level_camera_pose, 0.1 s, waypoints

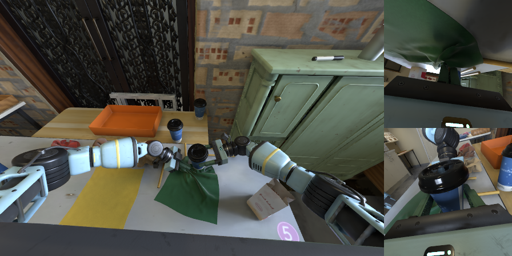R 37 533 335, -96 23 -15, -16 0 99, 72. L -23 600 319, 70 71 -4, 6 0 100, 2. Base. Head 3 45. Camera 629, 0 71 71, 100 0 0
R509633334404523485484500599072 L494650330570571496506500600002 B500500500 E500500

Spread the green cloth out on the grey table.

R509635334404524485485500599069 L494650330570571496506500600001 E502500
